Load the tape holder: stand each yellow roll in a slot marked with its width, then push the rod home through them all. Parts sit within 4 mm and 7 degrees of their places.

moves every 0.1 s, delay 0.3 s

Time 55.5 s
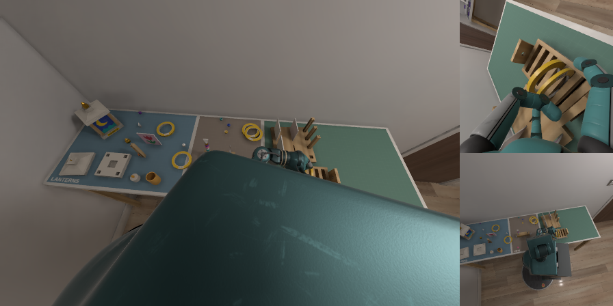C562 R584659311576564492436577506104t500528602i566538652m434538653e500645258 E428561

R479482513509508508500t500501501
R477490517511509510500t500500502
R476495520512508510500t500500502
R475499522512507511500t500500501
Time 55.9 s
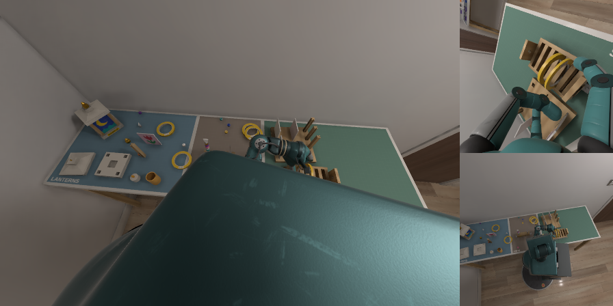C562 R577645314572569493432572516104t500529603i566538652m434538653e500643264 E428561

R476502523512506512500t500499497
R477504525513505512500
R478507527513504512500
R479510528512503513500
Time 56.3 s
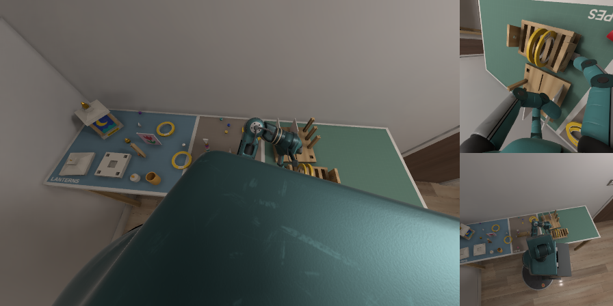C562 R566644324559581499425555536104t500529604i566538652m434538653e501638274 E428561

R481512528512503513500
R482514529512503513500
R484517529512503514500t500500501
R487519527511503514500t500501501
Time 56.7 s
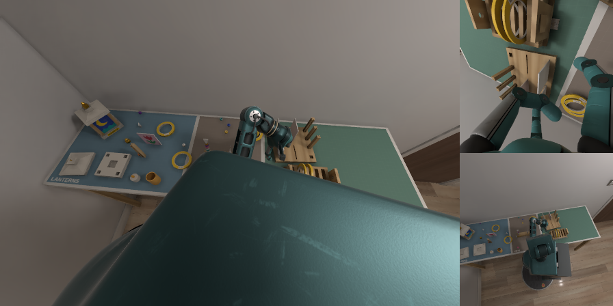C562 R556648336543589512419532549104t500528601i566538652m434538653e501634281 E428561

R489520525511503514500t500501501
R490521523511504515500t500501501
R491521520510504515500t500501502
R491521518509504515500
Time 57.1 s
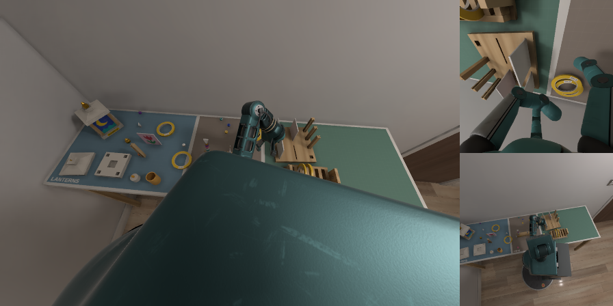C562 R549656349525593526418506557104t500528602i566538652m434538653e502630286 E428561

R491520517509504515500t500500501
R492519515508505515500t500499498
R492517513508505516500t500499497
R493515512508506516500
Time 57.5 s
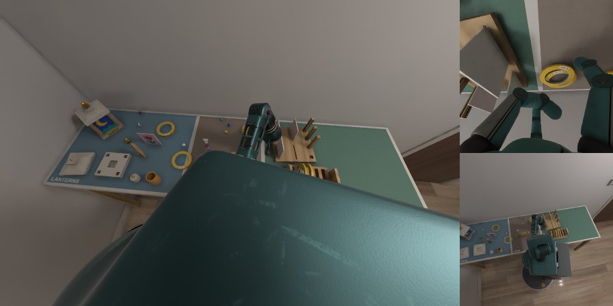C562 R544665358506592538424479561105t500529604i566538652m434538653e506628287 E428561

R494514511508506515500
R494512510508506515500
R494510509507506515500
R496507508507506515500t500500501
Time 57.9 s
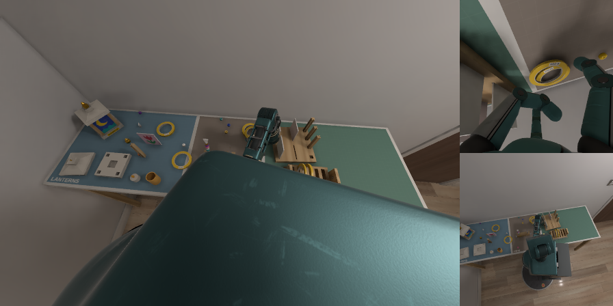C562 R540673364488586549437455564104t500528601i566538652m434538653e510627288 E428561

R497505508507507514500
R498504507506507513500t500500501
R498502506505505511500t500500501
R499501504504504509500t500501502
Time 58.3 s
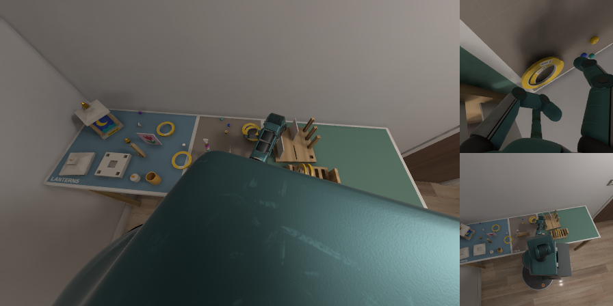C562 R537677369475576560456436563104t500528602i566538652m434538653e514626287 E428561

R499500502503502505500
hold
Rt500499498
Rt500499497
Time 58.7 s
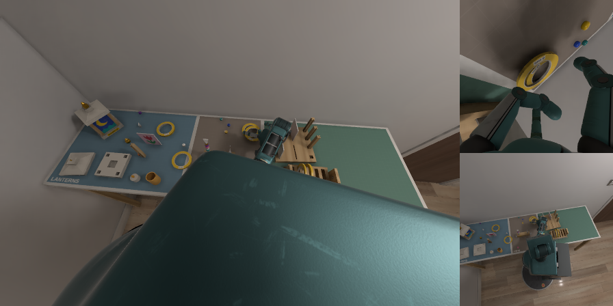C562 R536677371469567567472426561104t500529604i566538652m434538653e517625286 E428561

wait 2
R500500500
hold
Rt500500501
hold
R500501500499500500500t500500501
R500505500497500499500t500500501
R500510499495500498500t500501502
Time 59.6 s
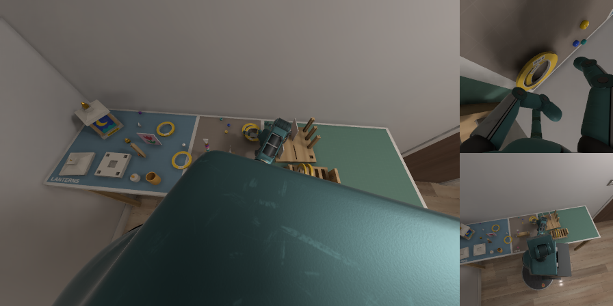C562 R536677371468567567472425560104t500528602i566538652m434538653e517626286 E428561

R500515499494500497500
R500517499494500496500t500500501
R499516499494500497500t500499498
R499514499495500498500t500499497
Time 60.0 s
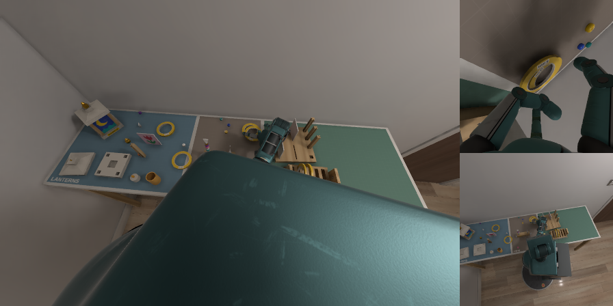C562 R536680371469570565471429564104t500529603i566538652m434538653e517624287 E428561

R500508500
hold
hold
hold
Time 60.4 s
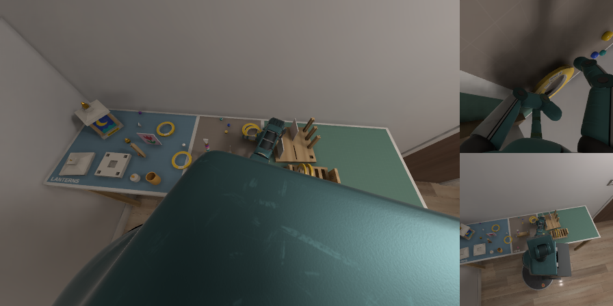C562 R536687371472577558468436570104t500528602i566538652m434538653e517621291 E428561

Rt500500501i487492502m511493502
Ri483490503m515491503
Rt500500501i484491502m514492502
Rt500500502i485491501m514492501
Rt500501502i482490501m517490501
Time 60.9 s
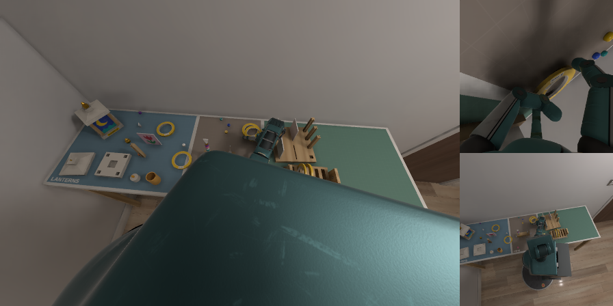C562 R536688371473577558467436570100t500528601i564537653m436537653e517621292 E428561

Rt500501502
Rt500501502
hold
Rt500499497
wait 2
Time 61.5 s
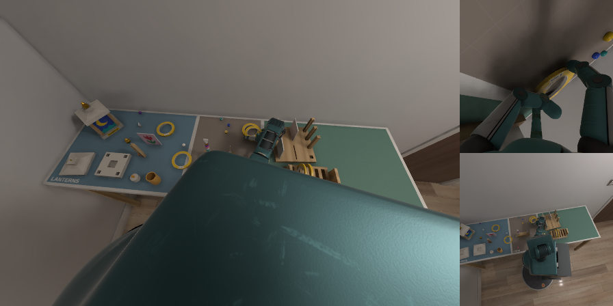C562 R536687371472577558468436569091t500529603i556533654m442534654e517621292 E428561

hold
R501489500504500501500
R501478500507500502500
R501477498506498499500
R501481495504495495500
R503487494500493491500
R504491494497493488500
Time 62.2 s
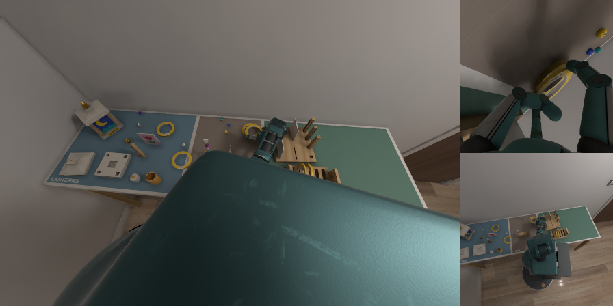C562 R536683371471573562469432566090t500528602i556532654m442534654e516623288 E428561

R505490495495493485500
R507488495495493484500
R508484496496493483500
R508481496496493483500
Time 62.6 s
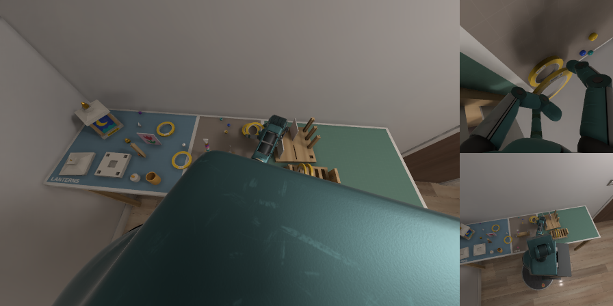C562 R538676368475576560454436562090t500528602i556532654m442534654e514627286 E428561

R508476496496493483500
R509472497496494483500
R508468497496495483500
R508464496497495483500
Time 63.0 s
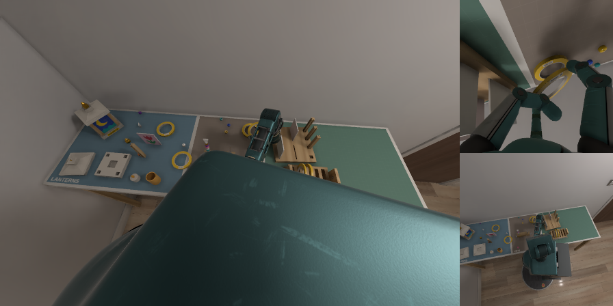C562 R541670366490584553434455559090t500528602i556532654m442534654e510627287 E428561

R508461494497496482500
R508458492497497482500
R507454489497497482500
R506453486497498482500
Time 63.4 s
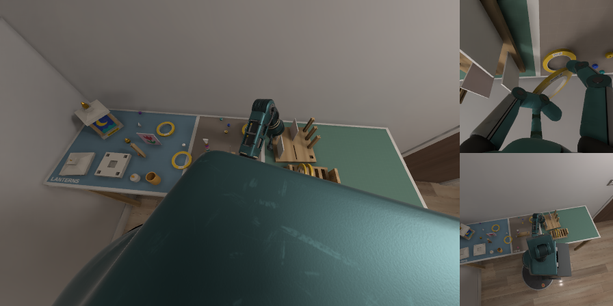C562 R546656364508587548420477555090t500528602i556532654m442534654e507627289 E428561

R506453482497500482500
R507455478496501483500
R508459473494501484500
R509465469493502484500
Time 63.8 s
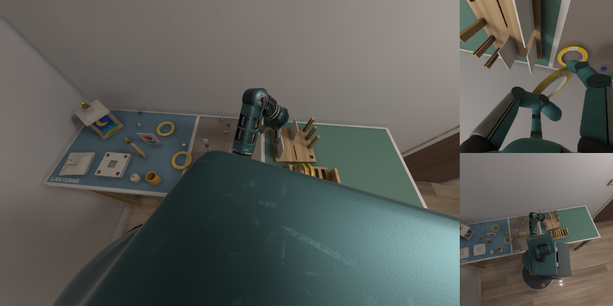C562 R550636359530584545414503552090t500528602i556532654m442534654e503626291 E428561

R512473466492503485500
R514481466490504486500
R516491467487504487500
R518500470486503488500
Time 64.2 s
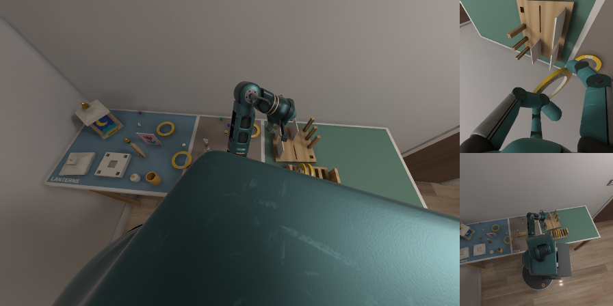C562 R553619349548578539418525551090t500528602i556532654m442534654e500626291 E428561

R519509473485502489500
R520516476484501490500
R520524478484500492500
R521531480484499494500
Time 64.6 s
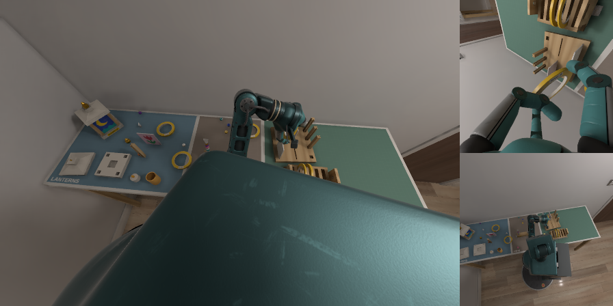C562 R561612333567571522429552548090t500528602i556532654m442534654e500630286 E428561

R519538481483497496500
R517542482484496497500
R514544483486496499500
R511543484488496501500
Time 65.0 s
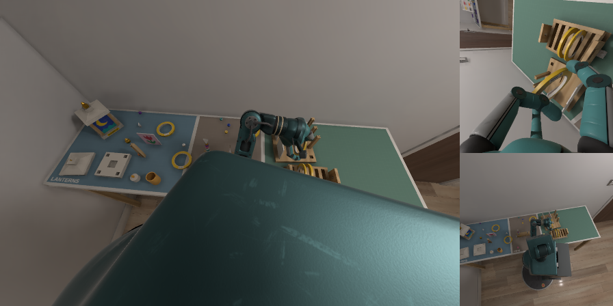C562 R571622322576565505437571532090t500528602i556532654m442534654e500638275 E428561

R507537487491497501500
R504528490493497501500
R502515494
hold
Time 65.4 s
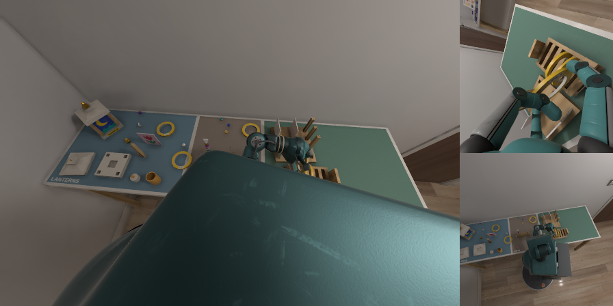C562 R577641314577564495437577512090t500528602i556532654m442534654e499643263 E428561

R500500500
hold
hold
hold
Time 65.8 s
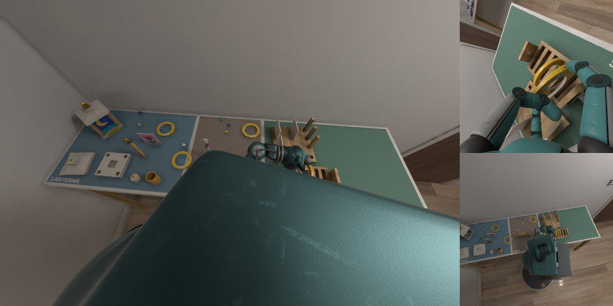C562 R579649311577564493436577505090t500528602i556532654m442534654e498645259 E428561

hold
R500509500500500501500
R500519500
R500522500
R499521500
R499520500
R500517500
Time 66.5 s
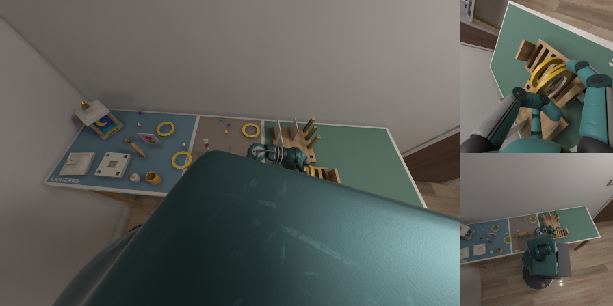C562 R579653312576565493436576506090t500528602i556532654m442534654e498645258 E428561

R500511500
hold
hold
hold
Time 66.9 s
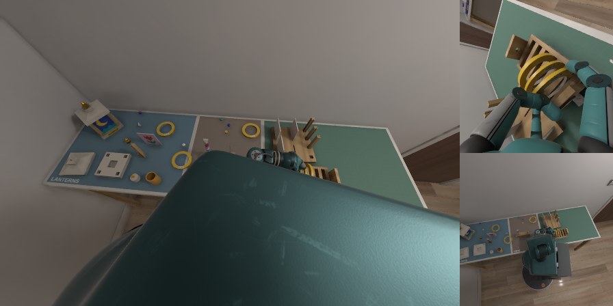C562 R579662312576565493436576506090t500528602i556532654m442534654e497645257 E428561

Rt500501502i507504500m494504500
Rt500501503i509505500
Ri510506499m493504500
Ri509505498m494504499
Rt500499498i504502499m497502499
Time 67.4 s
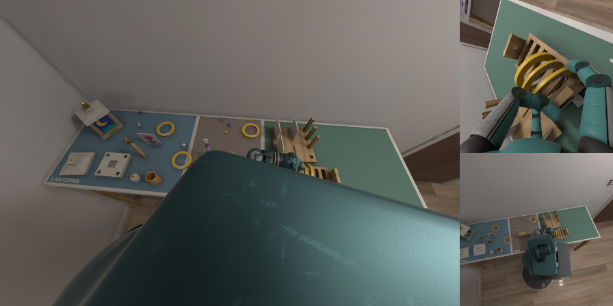C562 R579663312576565493436576506092t500528602i557533654m441534655e497646256 E428561

Rt500499497i500500499m499500498
hold
hold
hold
R499491500t500500501
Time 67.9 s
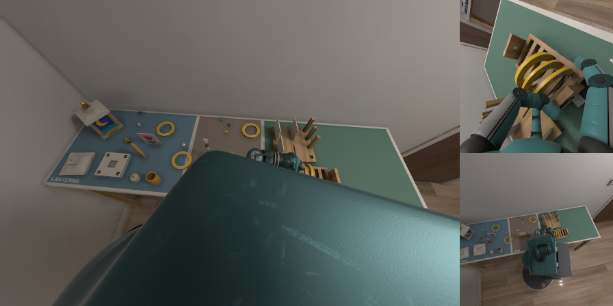C562 R579663312576565493435576506105t500528602i567539653m434538653e497646256 E428561

R497482501
R493474501t500500502
R487469502498498500500t500501502
R478471502496494499500
R470476503495491498500
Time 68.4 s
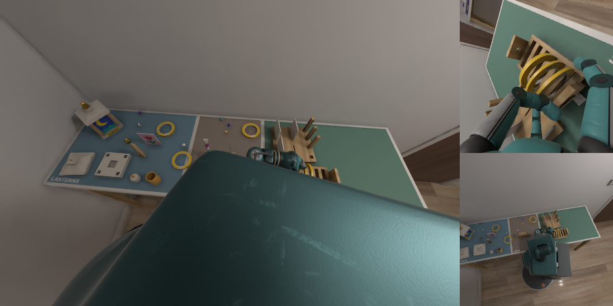C562 R578659312576565493436576506104t500528603i566538653m434538653e497645257 E428561

R462482504494488498500t500499497
R458487504492485498500
R456490504492484498500
R456491504493484498500
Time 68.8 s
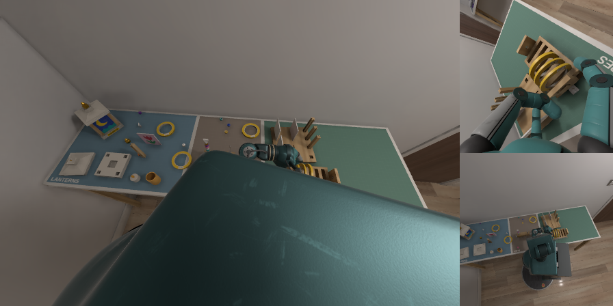C562 R569647313577563496436577497105t500529605i567538653m434538653e494646255 E428561

R455491505493484498500
R456492507493484498500
R456494508493483498500
R456496509493483498500t500500501
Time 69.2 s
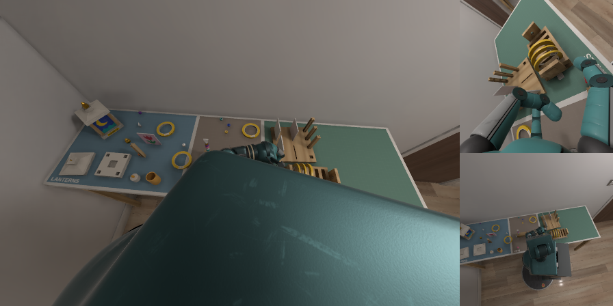C562 R550641315579561508443577473104t500528602i567538653m434538653e489648246 E428561

R456496510494484499500
R457496510494484499500t500501502
R458497509493484498500
R460498509494485498500t500501502
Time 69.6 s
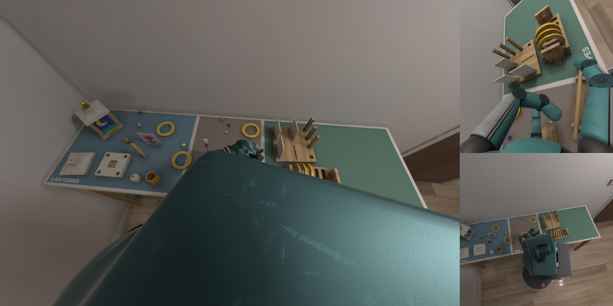C562 R530638319577560521455575452104t500528602i567538653m434538653e487649241 E428561

R467498507495488498500t500500501
R476498505496491498500t500499498
R487499503498494499500t500499497
hold
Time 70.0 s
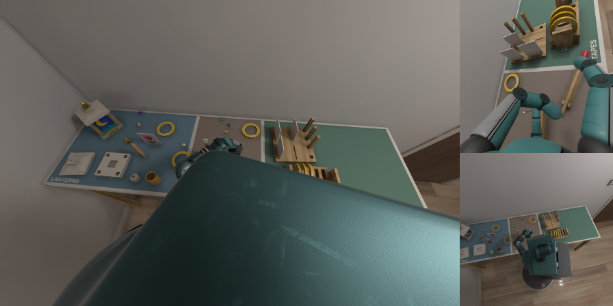C562 R513637322573560532469572437105t500529604i567538653m434538653e486649240 E428561

hold
hold
Rt500492518
Rt500487527
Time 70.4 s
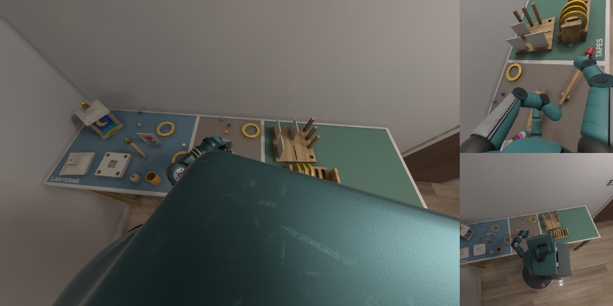C562 R504636324571560538479569431104t500528602i567538653m434538653e485649240 E428561

Rt500487522
Rt500487513
Rt500481518
Rt500476521
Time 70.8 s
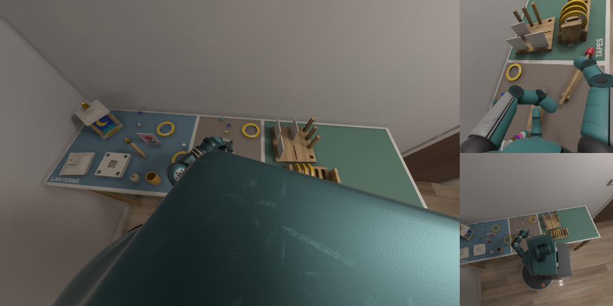C562 R504636324571560538479569431100t500522618i567538653m434538653e485649240 E428561

Rt500473519
Rt500470515
Rt500470510
Rt500473505
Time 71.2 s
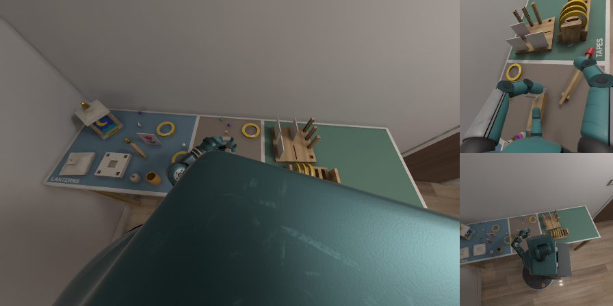C562 R504636324571560538479569431088t500504638i567538653m434538653e485649240 E428561

Rt500473501
Rt500473499
Rt500492498m507496500
Rt500492495m518489504
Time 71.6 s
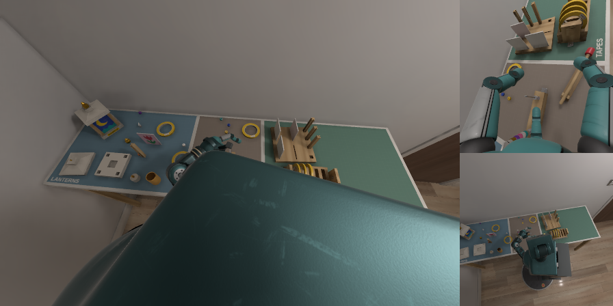C562 R504636324571560538479569431111t500462658i567538653m434538653e485649240 E428561

Rt500481495m518490503
Rt500481496m518490501
Rm518490500
Rm518490498
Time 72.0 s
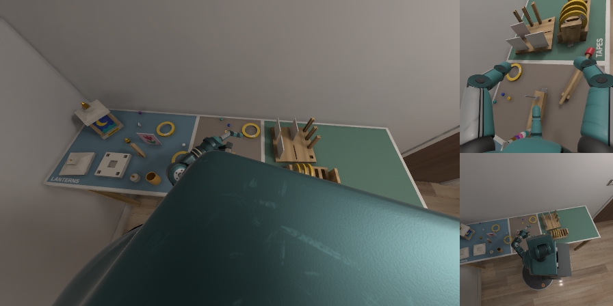C562 R504636324571560538479569431119t500442656i567538653m441534654e485649240 E428561

Rt500499500m518490497
Rm517490496
Rm517490494
Rm516491493
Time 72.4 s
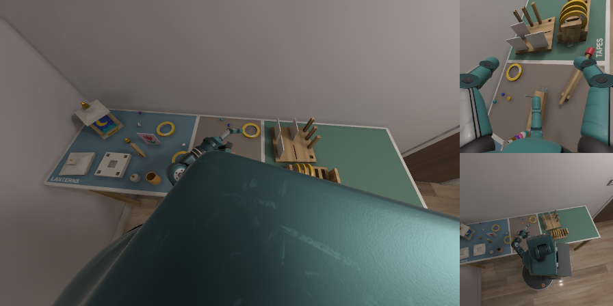C562 R504636324571560538479569431116t500424652i567538653m460523655e485649240 E428561

Rt500499500m516491492
Rm515491491
Rt500498500m514492490
R498500501m513492489
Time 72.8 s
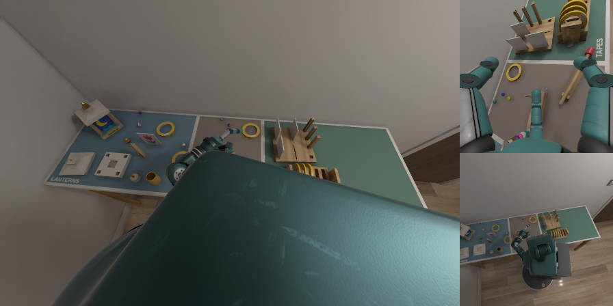C562 R504636324571560538479569431098t500423652i567538653m484509648e485649240 E428561

R491502504499497500500m512493488
R482504508497494499500m512493487
R470508512495489498500m511494486
R461511515494485498500m510494486
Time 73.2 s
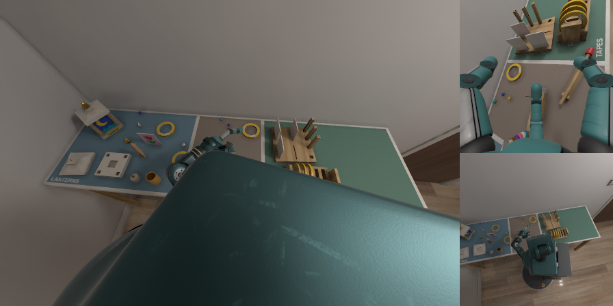C562 R504636324571560538479569431089t500421652i567538653m502499637e485649240 E428561

R457514514493484498500m507496487
R456517511493484498500m504498489
R457520508493484498500m502499492
R458521506493483498500m501500493
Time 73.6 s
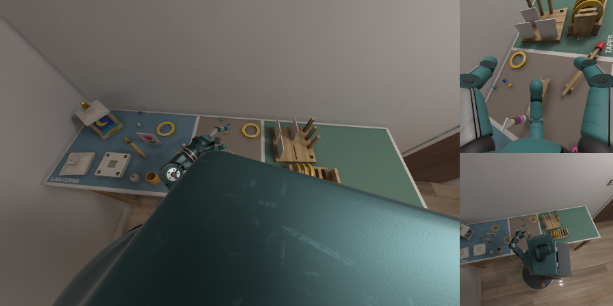C562 R492639329566561545491565424100t500421652i567538653m516491621e483648242 E428561

R459524503493483498500m500500493
R460526501493483498500t500502500m500500494
R460528499493483499500m499500494
R461529497493484499500t500502500m499501495
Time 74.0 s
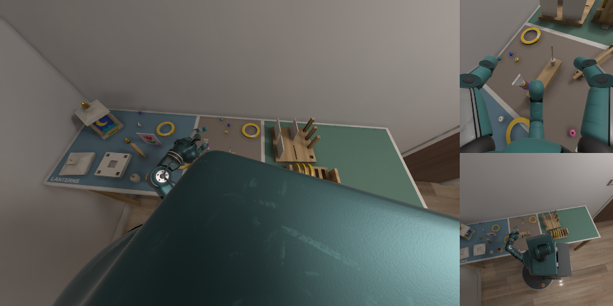C562 R474647333558563552510557419102t500421652i567538653m520489610e481648243 E428561

R462530495493484499500
R462531494492483499500
R463530493493483498500
R464528493494484498500
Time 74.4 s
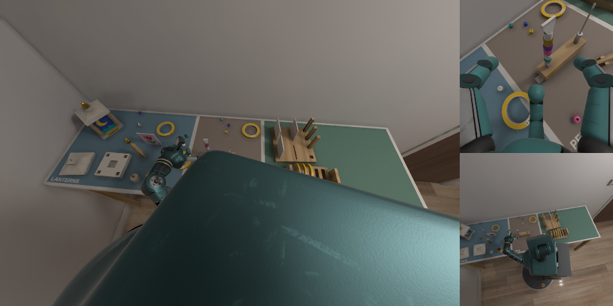C562 R454660333545568559536546419101t500423652i567538653m519489601e481648242 E428561

R471522495495488499500
R480515496496492500500
R490507498498495500500
hold
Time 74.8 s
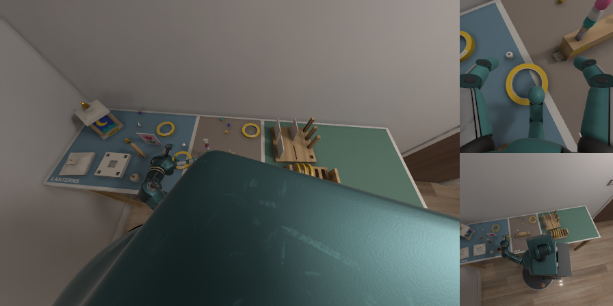C562 R439672331534572561555538425100t500423652i567538653m518489599e480648241 E428561

hold
R501500500
hold
hold
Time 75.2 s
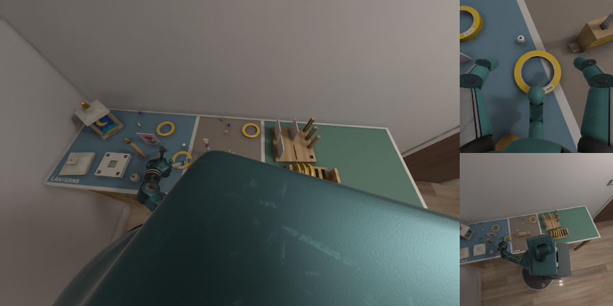C562 R431678329528574561563534430100t500423652i567538653m518489599e479648242 E428561

hold
R500505499498500501500
R500511499495500502500
R500516499493500503500
R500518500493500503500
